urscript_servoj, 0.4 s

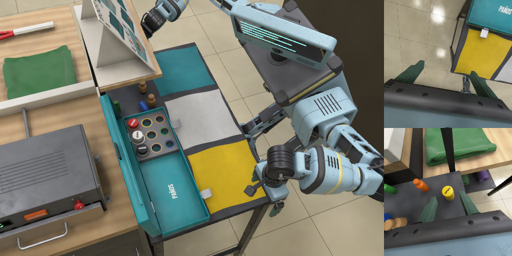R joints 142 71 -111 106 65 -49 -135, 629 -410 81, 71 2 -71, 2 -100 0, 55. L joints 25 114 29 106 119 -101 27, 406 439 229, 0 0 -100, 0 -100 0, 110. Torso joints 306. Base. Camera 819 783 1278, -23 -51 -83, -94 35 5
servoj([2.4859, 1.2426, -1.9431, 1.8510, 1.1318, -0.8550, -2.3615]) # right
rq_move(128) # right
servoj([0.4427, 1.9908, 0.5092, 1.8477, 2.0753, -1.7656, 0.4662]) # left
rq_move(0) # left
set_torso([0.306])
set_base([0.000, 0.000, 0.0000])

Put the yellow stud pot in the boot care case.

servoj([2.4630, 1.1778, -1.9977, 1.7710, 1.1165, -0.7800, -2.3403]) # right
rq_move(145) # right
